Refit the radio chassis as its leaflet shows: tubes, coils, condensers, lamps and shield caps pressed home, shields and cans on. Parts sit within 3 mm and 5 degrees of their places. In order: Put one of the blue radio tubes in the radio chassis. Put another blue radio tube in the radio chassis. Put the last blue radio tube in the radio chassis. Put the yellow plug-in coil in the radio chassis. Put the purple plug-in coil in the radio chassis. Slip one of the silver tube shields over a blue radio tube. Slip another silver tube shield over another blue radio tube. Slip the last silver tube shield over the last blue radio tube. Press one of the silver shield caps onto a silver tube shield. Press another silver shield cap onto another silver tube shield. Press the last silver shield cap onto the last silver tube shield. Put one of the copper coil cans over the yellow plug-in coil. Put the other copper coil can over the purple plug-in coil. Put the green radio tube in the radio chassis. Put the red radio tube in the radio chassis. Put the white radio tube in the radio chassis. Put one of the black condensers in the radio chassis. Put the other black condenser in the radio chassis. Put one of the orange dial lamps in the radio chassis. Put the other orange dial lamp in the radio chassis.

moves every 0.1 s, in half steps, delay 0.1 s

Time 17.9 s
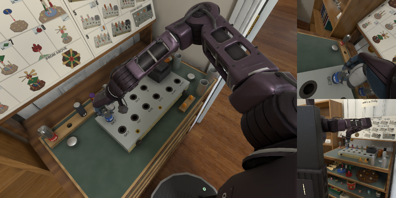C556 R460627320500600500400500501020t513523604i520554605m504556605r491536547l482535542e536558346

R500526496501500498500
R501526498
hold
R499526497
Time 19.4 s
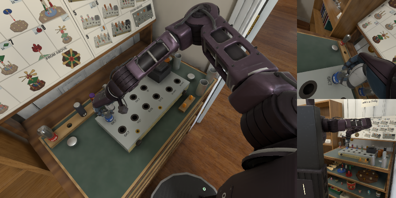C556 R460627320500600500400500501024t513520605i520555606m504557605r491536547l482535542e537558346

Rt500491499i500511499m500511499r500500501l500500501
Rt500488499i500512500m500511500r500497503l500498504
Rt500492500m501507500r500499505l500499503
Rt500498500r500499503l501498503
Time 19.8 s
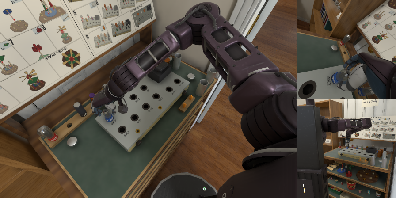C556 R460627320500600500400500501046t513509604i520567606m505568605r492534550l482533545e537558347

Rr500500502l501500504
Rr500501503
R501504494r500501503
Rr500500502l500500501
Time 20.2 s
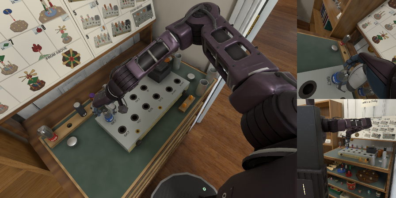C556 R460627320500600500400500501045t513510604i520568606m505568605r492535554l482533549e537558347

R501494494
R501474494r500499501
R505454507500504500500
R515442531500508500500
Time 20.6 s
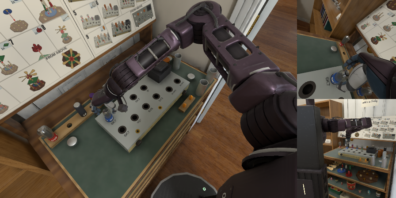C556 R460622321500600500400500502045t513510604i520568606m505568605r492534555l482533550e538556347

R529448559501514498500
R538464580501520498500
R545480593500524500500
R546492598500528500500
